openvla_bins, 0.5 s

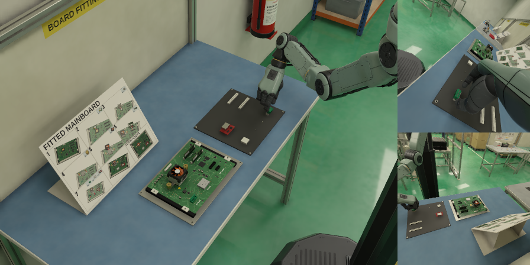R 297 -115 1977, -1 70 72, -55 59 -59, 21, tips 19 28 148, 20 84 150, 8 53 90, -13 48 80. Camera 1387, 1 -69 -72

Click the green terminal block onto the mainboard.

129 137 135 128 128 128 48 128 128 128 128 128 128 128 128 128 128 128 128
